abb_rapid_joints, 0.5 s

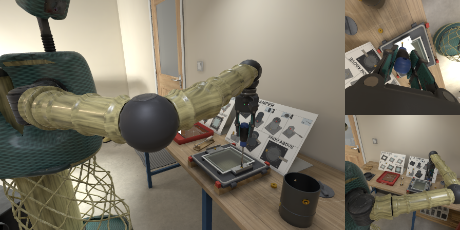R joints 93 41 93 90 -88 -94 160, 827 -199 237, 0 0 -100, -93 37 0, 31. Torso joints 660. Base. Camera 518 -896 568, 3 94 -33, 100 -6 -6
MoveAbsJ [92.8,41.1,92.6,89.8,-87.8,-94.3,160.4], vmax, fine, tool0;
g_MoveTo 31.3;
Set_torso [660.3];
Set_base [0.0,0.0,0.0];

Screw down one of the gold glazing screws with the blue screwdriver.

MoveAbsJ [93.1,41.0,93.0,89.5,-87.3,-95.0,127.4], vmax, fine, tool0;
g_MoveTo 21.8;
Set_torso [658.3];
Set_base [0.1,0.0,0.0];
